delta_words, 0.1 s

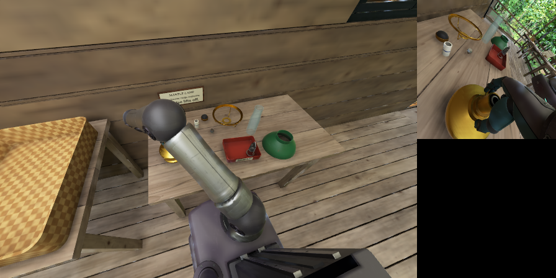R -209 623 460, 0 100 0, 100 0 8, 66, tips 15 6 124, 24 87 125, 6 88 125, -10 40 66, -21 39 59. Base. Head -17 52. Camera 730, 0 79 62, 100 0 0

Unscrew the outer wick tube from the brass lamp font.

R right 0 close 6t500506500i500494500m500494500r500500500l500500500 E500500
